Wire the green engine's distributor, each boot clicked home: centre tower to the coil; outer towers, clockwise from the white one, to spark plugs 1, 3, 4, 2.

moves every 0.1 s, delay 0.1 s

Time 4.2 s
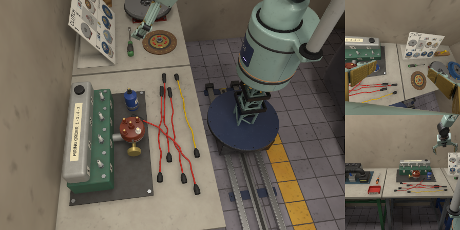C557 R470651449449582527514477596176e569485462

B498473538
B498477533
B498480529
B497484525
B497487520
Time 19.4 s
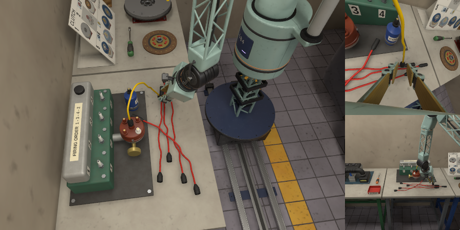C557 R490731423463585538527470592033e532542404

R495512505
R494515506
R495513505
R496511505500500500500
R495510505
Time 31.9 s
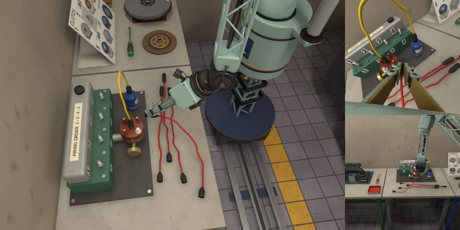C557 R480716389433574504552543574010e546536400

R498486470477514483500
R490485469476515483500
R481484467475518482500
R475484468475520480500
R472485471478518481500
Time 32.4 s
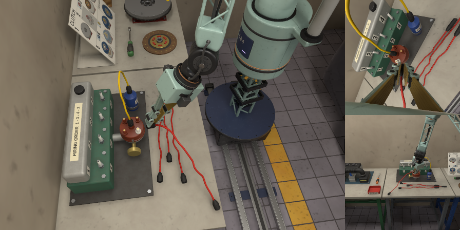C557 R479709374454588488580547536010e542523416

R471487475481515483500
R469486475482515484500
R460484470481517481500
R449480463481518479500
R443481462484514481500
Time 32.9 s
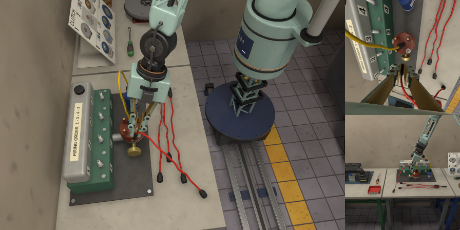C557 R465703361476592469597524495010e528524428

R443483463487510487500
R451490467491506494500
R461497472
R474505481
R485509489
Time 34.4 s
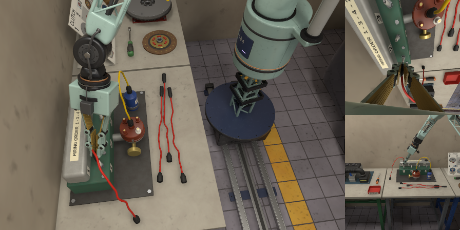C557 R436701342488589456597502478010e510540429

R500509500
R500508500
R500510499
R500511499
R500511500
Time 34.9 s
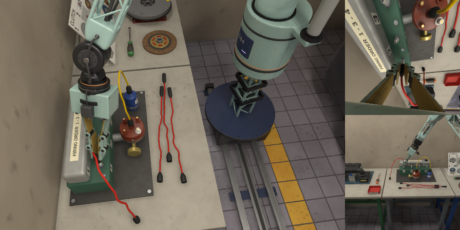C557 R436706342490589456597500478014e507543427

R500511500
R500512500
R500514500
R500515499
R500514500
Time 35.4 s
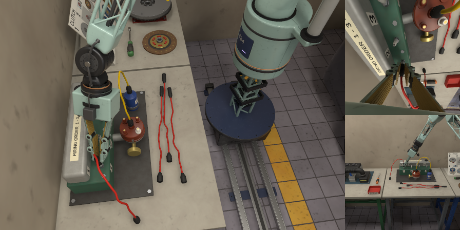C557 R436710342490589455597500478016e506546427

R500519499
R500522499
R500524499
R500523499
hold
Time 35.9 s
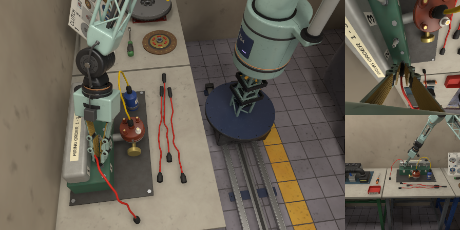C557 R436712342490588454598500478016e505547426

R500511499
R500506499
R500502499
R500499499
hold
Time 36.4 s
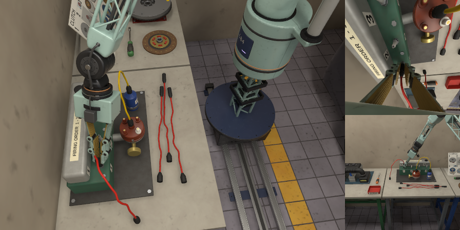C557 R436713342490589456597500478016e505547426

hold
R500499499500500500514
hold
hold
hold
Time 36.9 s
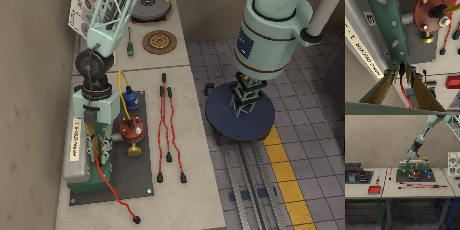C557 R436712342490589456597500478030e505547426

hold
hold
R500485501
R501470502
R503455504499503500500
R505454504498507501500
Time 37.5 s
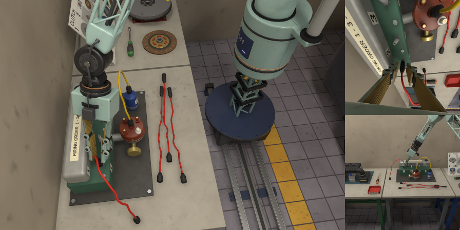C557 R436706342489589456597500477030e507543427

R509459501497511501500
R513467496496514502500
R517479486496517502500
R523486477496520503500
R528492468496524503500
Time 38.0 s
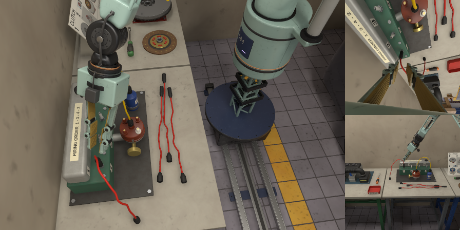C557 R441688341478586454591501458030e521528431

R530500465497527504500
R528506465497529505500
R527512466498530505500
R525518466499533505500
R525524466499535504500
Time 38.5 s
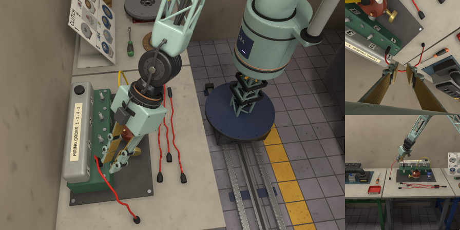C557 R455687324453581464561501421030e540527413

R524529467500537504500
R522532469499539503500
R521536471499538501500
R519537474498536500500
R516538475497533499500
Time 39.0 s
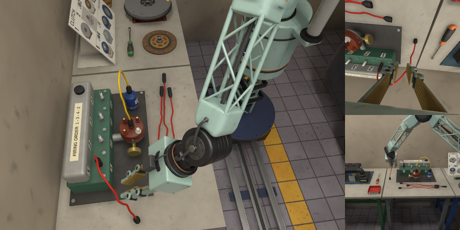C557 R467702308439579501500501400030e554551384

R514539476497530497500
R512541477496526496500
R507543478496520496500
R503543480497513497500
R499536485
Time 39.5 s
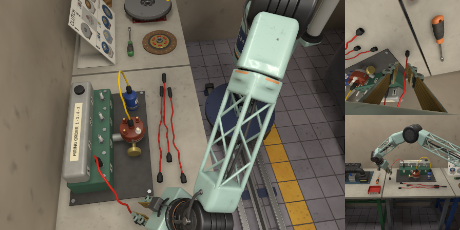C557 R475721297452583527450499413030e553587365

R497526491498500501500
R496514495
R496508497498499501500
R498503499
hold
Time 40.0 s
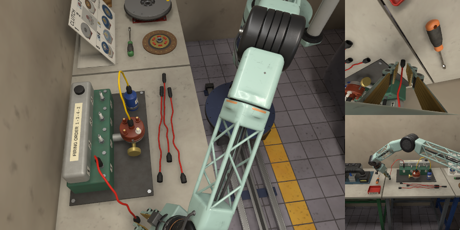C557 R475734292454584529445498416030e552601361

hold
hold
R496506502
R493512504499500500500
R491516505
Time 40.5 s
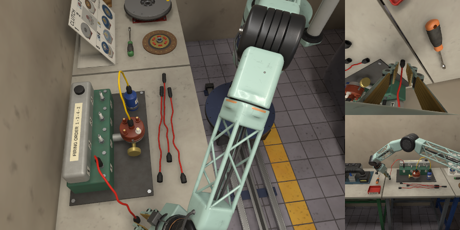C557 R474734292454584528446498416030e551601362

R493513505
R494510503
R495508503
R496507502
R498505501
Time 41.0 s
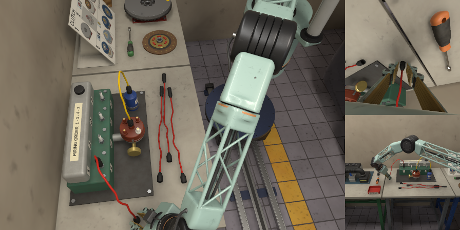C557 R470741294454584527446497416030e549605362

R499503500
hold
hold
R500500500500500500470
hold
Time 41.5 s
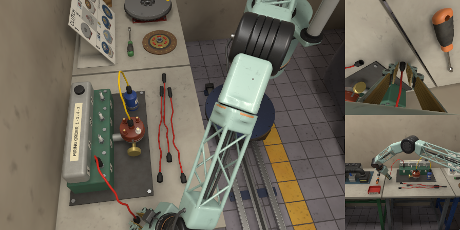C557 R470742294454584527446497416030e548605362

hold
hold
hold
hold
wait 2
R501492514
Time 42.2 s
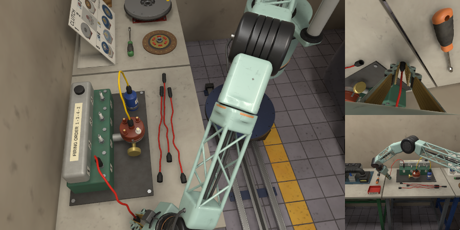C557 R470742294454584527446497416020e548605362

R501484530
R501474545499499499500
R501471552500498499500
R500471552502492501500
R500474547504485503500
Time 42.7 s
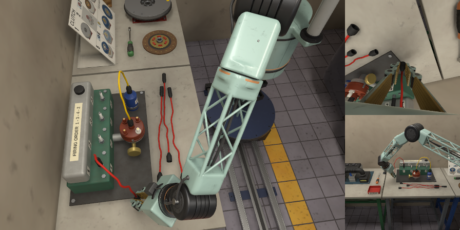C557 R470732313451584523450494414020e548583369

R499476543505480505500
R499476545506479505500
R500474548507480505500
R499472553506486503500
R498471558504494501500
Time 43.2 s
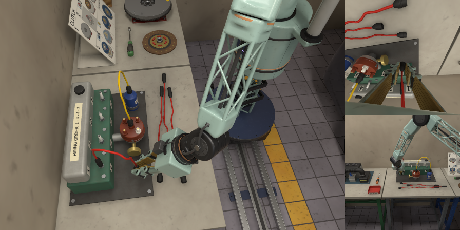C557 R470720337438578507485497401020e550555383

R497471561
R497473560
R496480553
R496488545
R497499530
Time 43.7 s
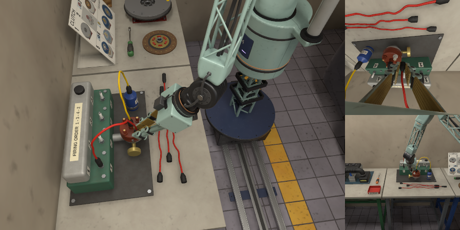C557 R470707363437578506489498401020e548534401

R498508517
R498510506
hold
hold
hold
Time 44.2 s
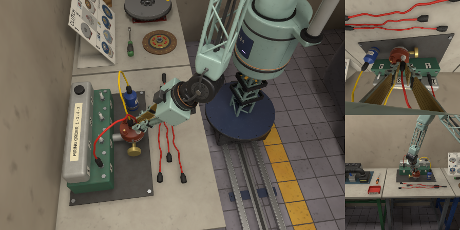C557 R469709372437577508487500401020e545534402

R500504501
R500507501500500499500
R500509500
R500508500
R500507500
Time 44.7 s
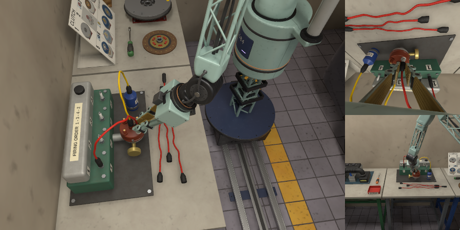C557 R469712372438578509487500401020e544535402

R500507500
R500508500
R501509500
R500512500
R500513500
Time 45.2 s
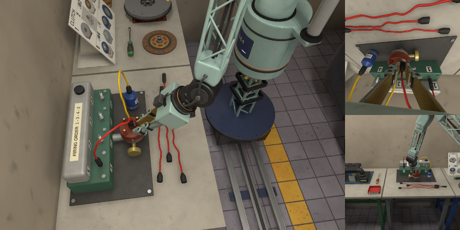C557 R469715372437577508487500401020e543538400

R500516500
R500515500
R500516500
R500515500
R500510500
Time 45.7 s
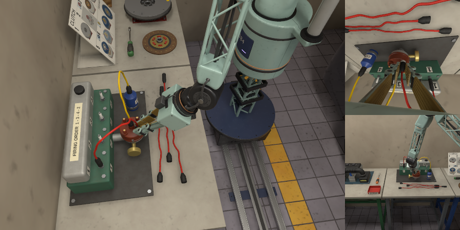C557 R469716372436576509487500401021e543540398

R500505501
R500501501
R500498500
R500497500
hold
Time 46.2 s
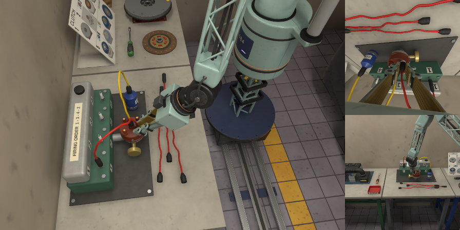C557 R469716372438578509487501401021e543539399

hold
R500500500
hold
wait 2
R500500500500500500510
R500500500500500500509
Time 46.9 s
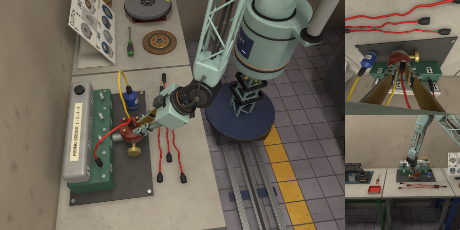C557 R469716372438578508487500401021e543539399

hold
hold
hold
hold
hold
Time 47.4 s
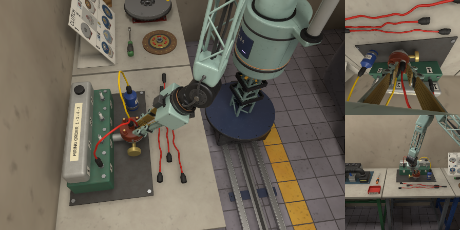C557 R469716372438578508487500401030e543539399

hold
R510490497500500500503
R520480494500499499500
R524476490500492493500
R520482488500485486500
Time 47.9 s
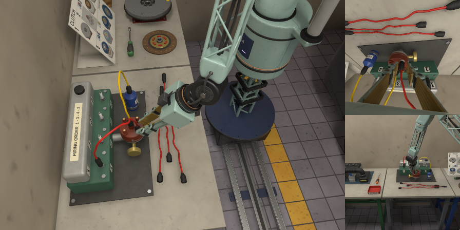C557 R474710370439579507489500401033e546535400

R514487488499482484500
R511490488498482485500
R508493489497481486500
R506495489496482487500
R506495489494482490500
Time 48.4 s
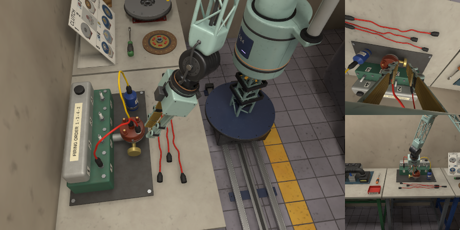C557 R480705365457590492517499401033e546523414

R504499488493482492500
R505501490493483492500
R505501493494486493500
R502501495495489495500
R500502495495492497500
